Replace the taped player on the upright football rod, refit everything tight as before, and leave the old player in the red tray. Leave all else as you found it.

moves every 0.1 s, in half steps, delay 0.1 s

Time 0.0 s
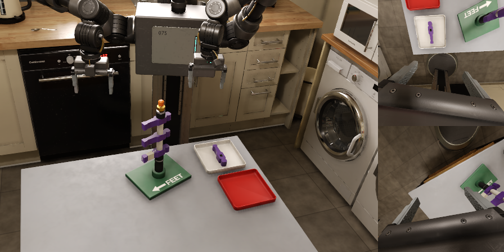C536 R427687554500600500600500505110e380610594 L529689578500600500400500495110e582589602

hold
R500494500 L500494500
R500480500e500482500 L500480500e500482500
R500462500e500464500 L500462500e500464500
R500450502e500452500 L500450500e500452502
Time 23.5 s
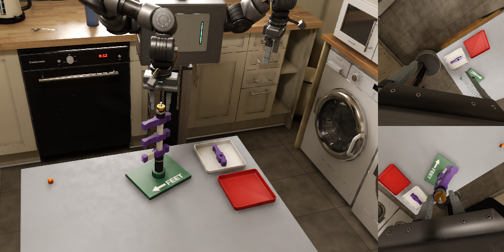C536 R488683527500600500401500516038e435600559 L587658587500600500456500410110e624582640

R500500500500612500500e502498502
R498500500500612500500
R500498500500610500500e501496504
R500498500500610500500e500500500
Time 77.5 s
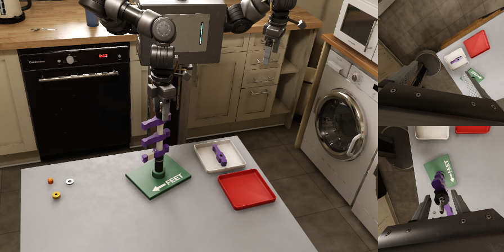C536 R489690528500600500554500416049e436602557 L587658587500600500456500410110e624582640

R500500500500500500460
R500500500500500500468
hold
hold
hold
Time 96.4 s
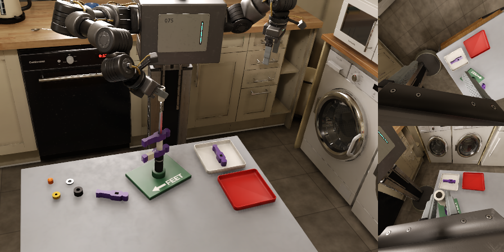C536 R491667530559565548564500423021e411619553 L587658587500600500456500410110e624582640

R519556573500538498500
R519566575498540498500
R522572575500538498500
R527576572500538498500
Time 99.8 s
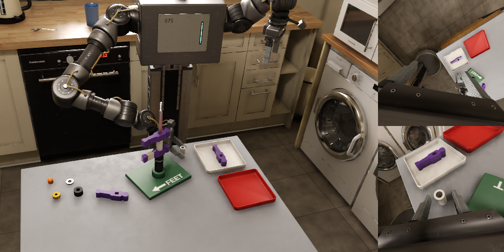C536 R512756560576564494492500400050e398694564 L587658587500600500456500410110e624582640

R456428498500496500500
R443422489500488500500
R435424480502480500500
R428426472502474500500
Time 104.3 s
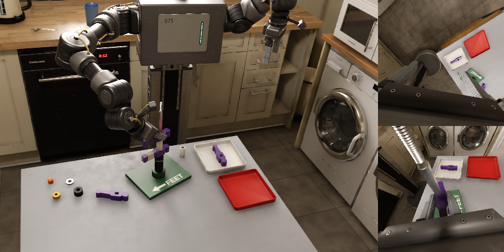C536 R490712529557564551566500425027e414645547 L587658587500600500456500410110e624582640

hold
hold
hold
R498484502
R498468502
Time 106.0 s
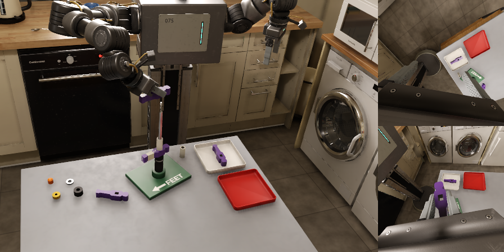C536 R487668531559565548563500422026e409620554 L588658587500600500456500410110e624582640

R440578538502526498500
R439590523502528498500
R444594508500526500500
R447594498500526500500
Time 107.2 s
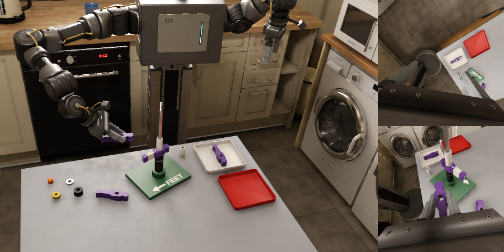C536 R455722532576564512515501401026e368656574 L587658587500600500456500410110e624582640

R448596482498526500500
R448594482500526500500
R456590484500522500500
R464586485500518502500
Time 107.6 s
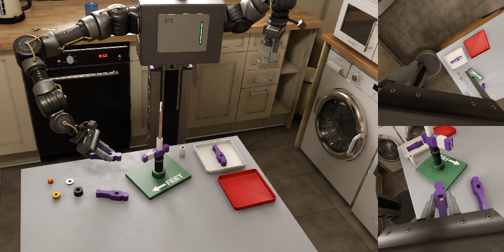C536 R444742528577564499498501400026e365665580 L587658587500600500456500410110e624582640

R479576492
R491562496
R498544500
R500526500
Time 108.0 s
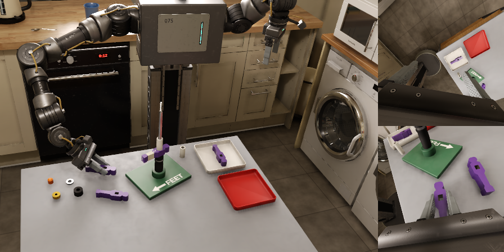C536 R440757526576565494492500400026e367672580 L587658587500600500456500410110e624582640

R502512500
hold
R500500502
hold
hold
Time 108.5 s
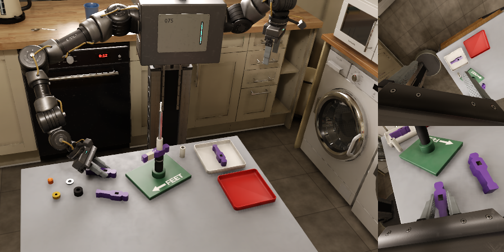C536 R440759526576565494492500400026e368674579 L587658587500600500456500410110e624582640

hold
hold
R502500500
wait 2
R502500500500500500524
hold
R500500500
hold
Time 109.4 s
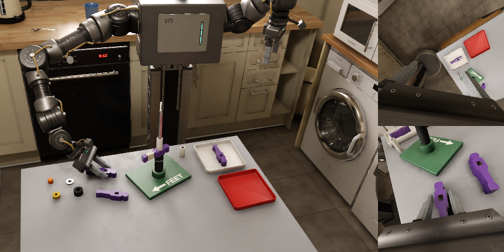C536 R441759526576565494492500400045e368674579 L587658587500600500456500410110e624582640

hold
hold
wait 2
R487482502
R479462502
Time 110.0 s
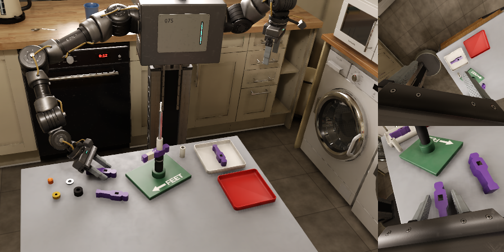C536 R440759526576565494492500400050e368674579 L587658587500600500456500410110e624582640

R482438501500494500500
R500426498500486500500
R532424494500476500500e516460468
R561432491500468500500e539464444
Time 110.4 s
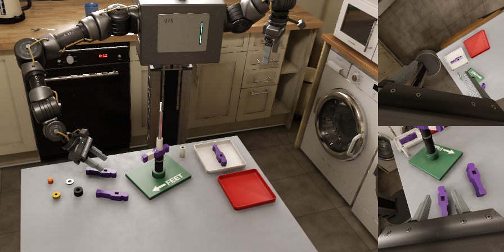C536 R438746526576565499498500400050e365668581 L587658588500600500456500410110e624582640

R578434488500462500500
R578436488500462500500
R575436490500462500500
R575436490500464500500
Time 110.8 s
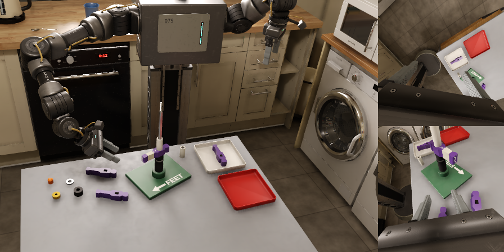C536 R453733524574565518523500403050e375661569 L587658587500600500456500410110e624582640

R578434488500464500500
R576436488502462500500
R576436488500462500500
R575438490500464500500
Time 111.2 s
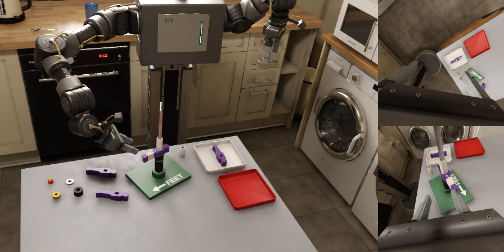C536 R468720522567564537548500412050e392652555 L587658587500600500456500410110e624582640

R567458498500470500500
R560480507500478500500
R542500514500488500500
R522508512
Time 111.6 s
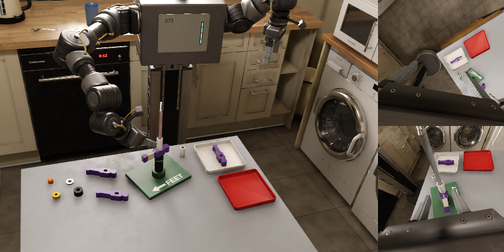C536 R482713522559564549564500423050e413643548 L588658587500600500456500410110e624582640

R507508507
hold
hold
hold
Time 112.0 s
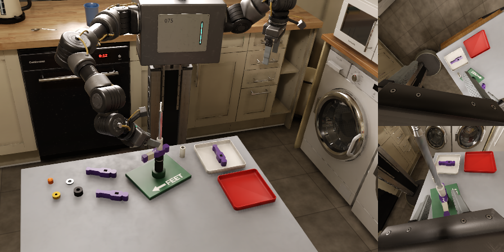C536 R483714523559564549564500423050e414644547 L587658587500600500456500410110e624582640

R511510508
R519522516
R526530523
R528530522
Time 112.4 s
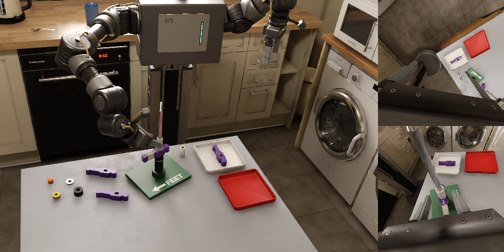C536 R486717525559564549564500423050e414646547 L587658587500600500456500410110e624582640

R523524519
R516516513
hold
hold
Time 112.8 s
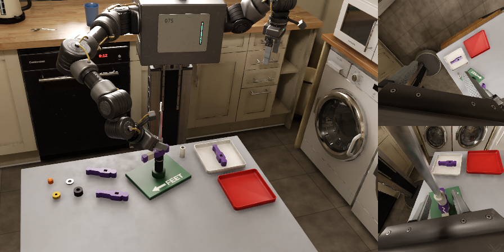C536 R490721529559564549564500423050e414650547 L587658587500600500456500410110e624582640

hold
R500500500500500500460
R500500500500500500460
R500500500500500500460
R500500500500500500462
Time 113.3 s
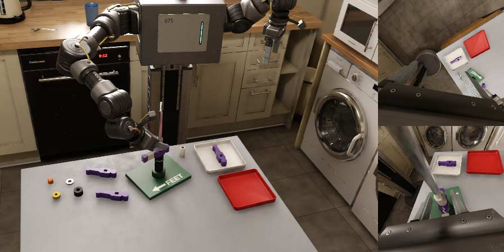C536 R490721529559564549564500423037e414651547 L587658587500600500456500410110e624582640

hold
hold
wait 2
R500484500
R500466500
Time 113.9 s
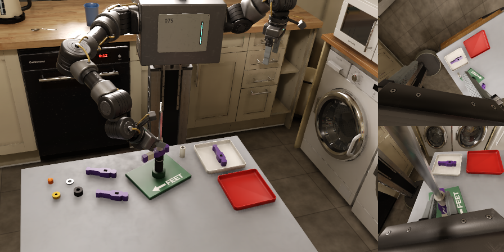C536 R490721529559564549564500423021e414651547 L587658587500600500456500410110e624582640

R500444500
R500428502
R500414502
R500410502
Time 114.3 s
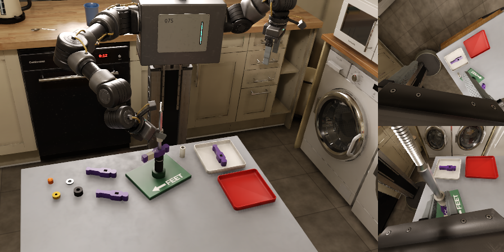C536 R490709529559564549564500423021e412645548 L587658587500600500456500410110e624582640

R500406500
R500408500
R500408500
R500408502
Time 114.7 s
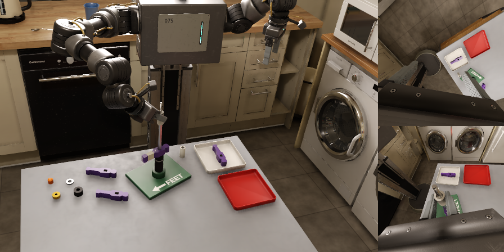C536 R490690529559564549564500423021e411634549 L587658587500600500456500410110e624582640

R500408502
R502410498
R502422488500504500500
R503442472500508500500
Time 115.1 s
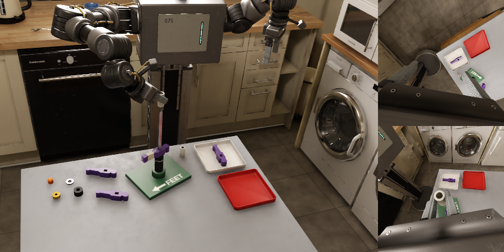C536 R490672528559564549564500423021e412623552 L587658587500600500456500410110e624582640

R506494446500516500500
R508548424500522500500
R508580414500526500500
R506590412500528500500
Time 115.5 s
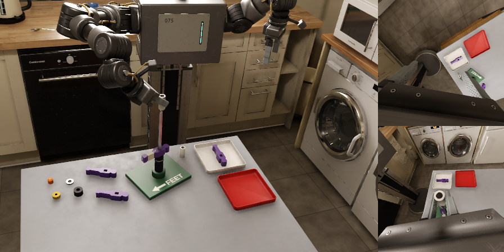C536 R492673517564564542555500416021e417621551 L587658588500600500456500410110e624582640

R507594420500530500500
R507596430498530500500
R508600438498530500500e509584485
R506606444498530500500
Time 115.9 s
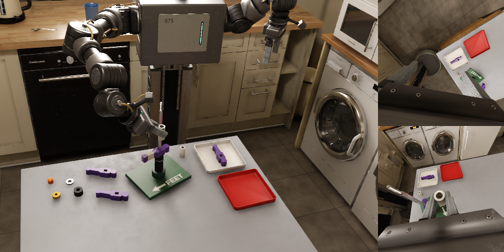C536 R493692501571564529537500407021e421634547 L587658587500600500456500410110e624582640

R505614452500528500500
R502614458500528500500
R502614466500528500500
R502616470498530500500
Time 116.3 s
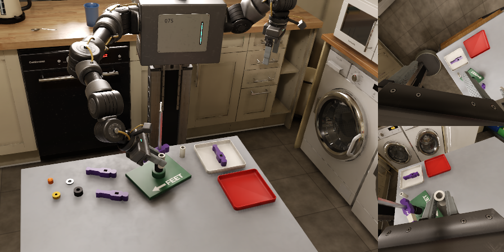C536 R494714492575564515519501402021e423651545 L587658587500600500456500410110e624582640

R501618474498530500500
R499616473498528500500
R500610476500526500500
R502602480500522500500
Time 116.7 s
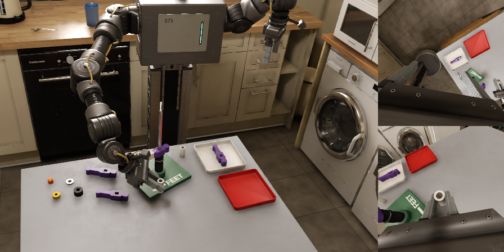C536 R494737487577564500500500400021e423668547 L587658587500600500456500410110e624582640

R502588488498514500500
R501572494498506500500
R500550498
R498532500
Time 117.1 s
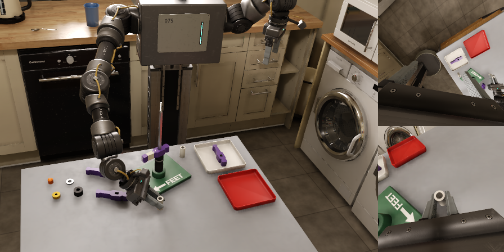C536 R495754484577564494492500400021e429680549 L587658587500600500456500410110e624582640

hold
R500504502
hold
hold
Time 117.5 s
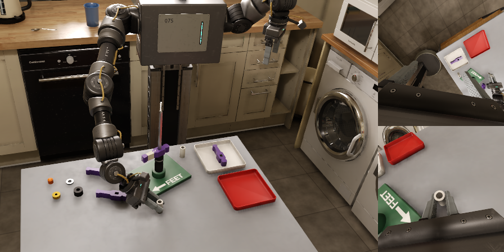C536 R494756485576564493492500400021e432682549 L587658587500600500456500410110e624582640

hold
R500500500500500500529
hold
hold
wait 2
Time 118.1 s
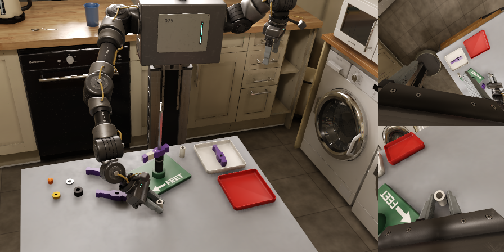C536 R494757485576564493492500400036e432682549 L587658587500600500456500410110e624582640

R500500500
hold
hold
R490480500
R479456504
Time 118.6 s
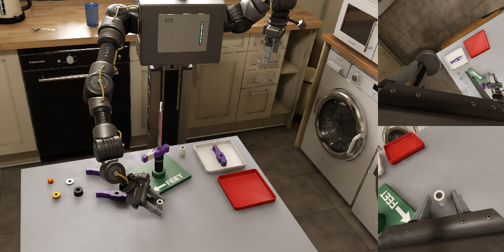C536 R494757485576564493492500400050e432682549 L587658587500600500456500410110e624582640

R466430508500496500500
R464420516500488500500
R472420527500478500500
R484428540502466500500
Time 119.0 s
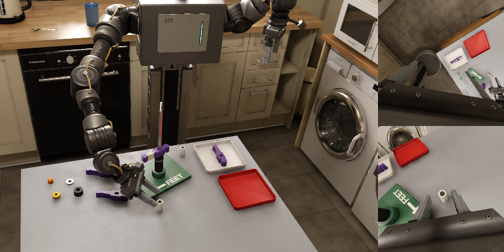C536 R489745486577564496495500400050e420674549 L587658587500600500456500410110e624582640

R491434547502460500500
R493434548500460500500
R491440549500460500500e516446489
R488444551500460500500e524450490
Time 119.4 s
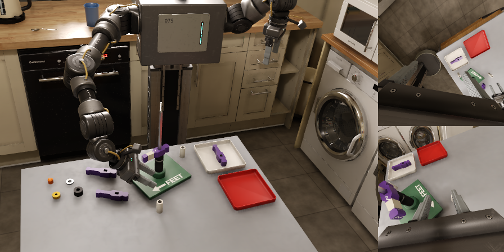C536 R486731495575564514519500402050e417662547 L588658587500600500456500410110e624582640

R490450553502460500500e524448492
R489458559502458500500e517446495
R485472566500458500500e507454497
R487484571500460500500e502460500
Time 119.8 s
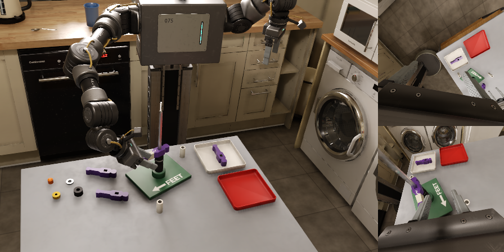C536 R484721505568564535545500411050e421652545 L587658587500600500456500410110e624582640

R493502572500466500500e494474501
R501514569502472500500e496486501
R509520549502484500500e496500501
R513518527500492500500
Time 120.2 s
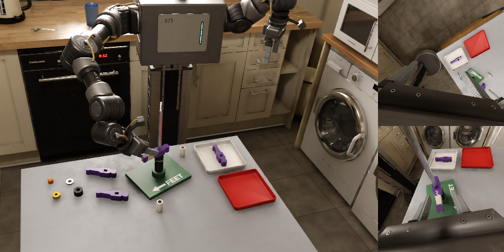C536 R482720519558564550565500424050e419646546 L587658587500600500456500410110e624582640

hold
R504502503
hold
hold
R509510508500502500500
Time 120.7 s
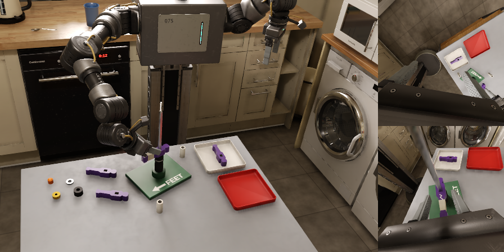C536 R484722523556564552568500427050e419647546 L587658587500600500456500410110e624582640

R519522518
R524530525500504500500
R524528523500504500500
R519522518
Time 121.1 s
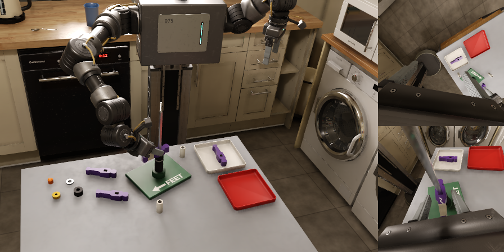C536 R487726526557564551567500426050e418650546 L587658587500600500456500410110e624582640

R514514513500502500500
R509508508
hold
hold
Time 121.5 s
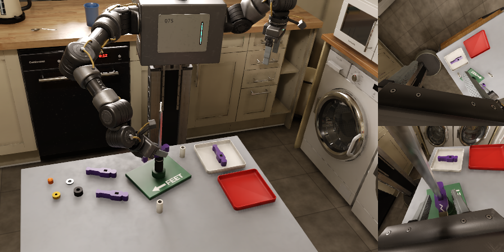C536 R490730529558564550566500425050e417653546 L587658587500600500456500410110e624582640

R498500500500500500460
R498500500500500500460
R500500500500500500460
R500498500500500500466
hold
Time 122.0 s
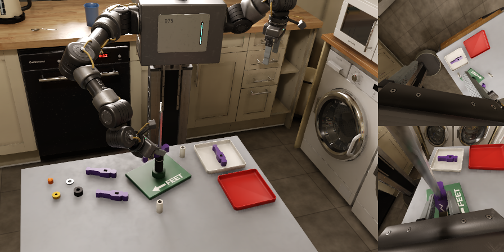C536 R490730529558564550566500424027e417653546 L587658587500600500456500410110e624582640

hold
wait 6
R500482500
R500464500
R500436500
